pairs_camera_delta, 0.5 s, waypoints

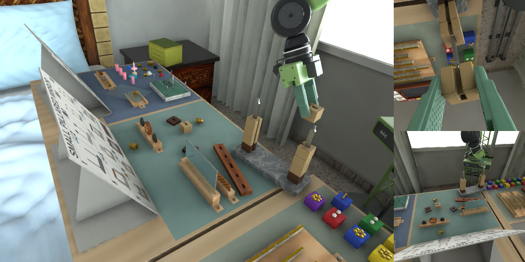R 293 -45 662, 30 93 21, 76 -36 54, 35. Base. Camera 585, 4 -81 -59

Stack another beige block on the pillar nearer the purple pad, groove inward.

position x=+10 y=+12 z=-14 rotation rx=-0.3 ry=-0.8 rz=-0.3 grip=-34 | base forward=+0 left=+0 turn_left=+0.0
